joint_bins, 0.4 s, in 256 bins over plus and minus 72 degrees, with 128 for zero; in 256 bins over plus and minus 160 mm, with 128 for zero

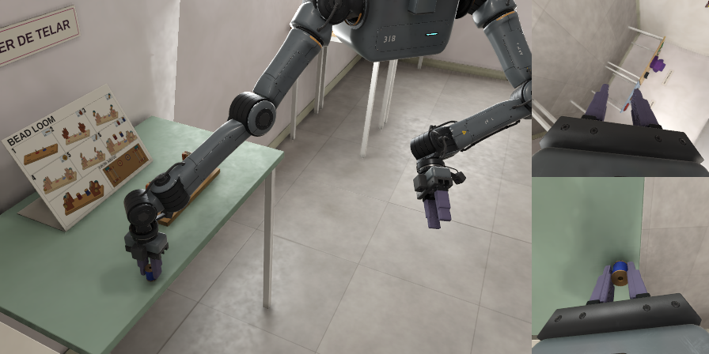R joints 22 39 65 27 18 -70 -50, 244 -792 33, 0 0 -100, 62 79 0, 26. L joints 50 11 -108 96 45 -64 -29, 480 -116 210, 83 -30 -47, 49 0 87, 41. Torso joints 702. Base. Camera 1187 -824 952, -77 28 -57, 33 94 1

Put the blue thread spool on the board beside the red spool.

111 112 129 180 138 95 111 0 128 128 128 128 128 128 128 112 128 128 128 128
